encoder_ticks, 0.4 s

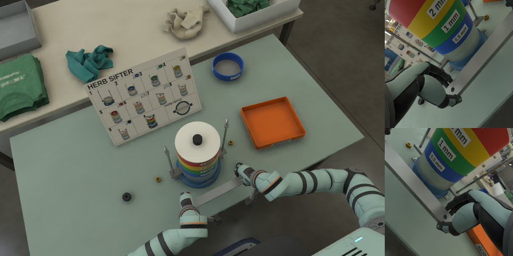R joints 33 38 -50 130 51 -114 100, 395 -106 92, 0 0 -100, 99 11 0, 24, tips 13 21 104, 18 58 105, 3 57 105. L joints 45 47 -63 131 54 -108 112, 392 112 92, -1 0 -100, -100 9 1, 25, tips 13 -18 105, 18 -57 106, 4 -56 105. Torso joints 255. Base. Camera 195 158 1062, 43 -17 -89, -43 -90 -3
2427,2481,1484,3523,2626,754,3185,24,13,21,104,18,58,105,3,57,105,2562,2586,1334,3537,2658,822,3321,25,13,-18,105,18,-57,106,4,-56,105,255,0,0,2048

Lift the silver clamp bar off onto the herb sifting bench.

2381,2485,1397,3422,2445,949,3135,9,14,51,92,17,38,98,4,47,101,2501,2559,1258,3435,2475,972,3276,9,16,-56,89,17,-32,96,4,-44,100,255,0,0,2048
